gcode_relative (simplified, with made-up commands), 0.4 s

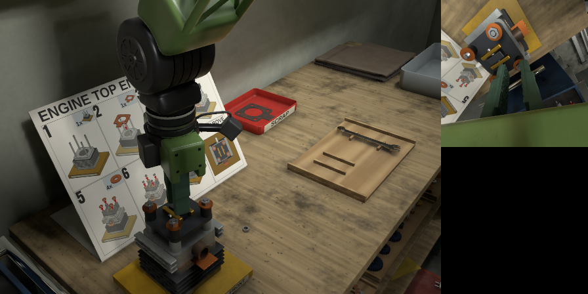R 536 125 194, 0 0 -100, -100 2 0, 19. Base. Camera 66 285 614, 76 -37 -54, -44 -90 -1

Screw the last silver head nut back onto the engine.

G91 G1 X36.6 Y-66.4 Z2.3 A-0.1 B-0.3 C24.7 S19.1
